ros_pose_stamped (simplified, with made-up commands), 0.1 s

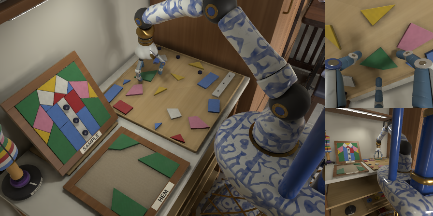R 633 4 37, 0 0 -100, 77 63 0, 89, tips 0 -52 146, 46 27 146, -46 26 146. Base. Camera -59 680 845, 46 -51 -73, -75 -66 -1
pose: {position: {x: 0.6326, y: 0.0037, z: 0.0371}, orientation: {x: -0.427, y: -0.904, z: -0.001, w: 0.002}}
gripper: {position: 0.0894}
thumb: {thumb_x: 0.0000, thumb_y: -0.0522, thumb_z: 0.1462}
index: {index_x: 0.0461, index_y: 0.0265, index_z: 0.1464}
middle: {middle_x: -0.0457, middle_y: 0.0263, middle_z: 0.1464}
base: {forward: 0.0000, left: 0.0000, turn_left: 0.000}

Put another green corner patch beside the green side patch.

pose: {position: {x: 0.6322, y: 0.0044, z: 0.0248}, orientation: {x: -0.427, y: -0.904, z: 0.000, w: -0.002}}
gripper: {position: 0.0679}
thumb: {thumb_x: 0.0000, thumb_y: -0.0402, thumb_z: 0.1462}
index: {index_x: 0.0351, index_y: 0.0205, index_z: 0.1464}
middle: {middle_x: -0.0347, middle_y: 0.0203, middle_z: 0.1464}
base: {forward: 0.0000, left: 0.0001, turn_left: 0.000}
